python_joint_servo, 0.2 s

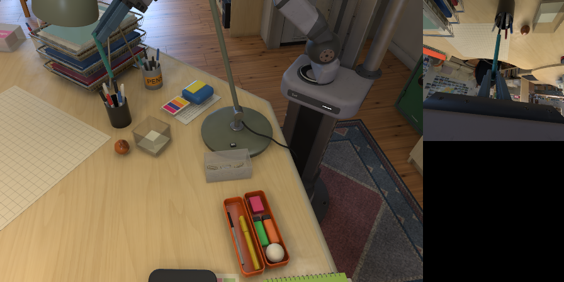R joints 57 38 47 41 58 -58, 551 -478 310, 79 -19 -59, 19 98 -5, 13. Torso joints 641. Camera 1025 222 732, -56 -39 -73, -57 82 0
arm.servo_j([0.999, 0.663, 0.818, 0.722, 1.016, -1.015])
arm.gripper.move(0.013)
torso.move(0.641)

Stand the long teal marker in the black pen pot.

arm.servo_j([0.985, 0.669, 0.815, 0.703, 1.011, -0.999])
arm.gripper.move(0.000)
